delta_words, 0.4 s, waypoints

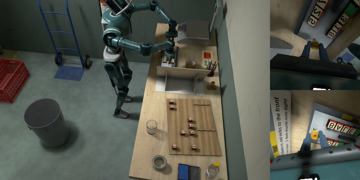R 272 1474 1588, 1 100 0, -34 1 94, 26. L 320 1476 1875, -1 100 0, -99 -1 -15, 26. Base. Camera 1560, -2 76 65, 100 3 0

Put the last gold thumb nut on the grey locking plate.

R left 2 down 29 near 2 tipaway 0 close 26 L right 1 down 28 tipaway 0 close 26 B500500500
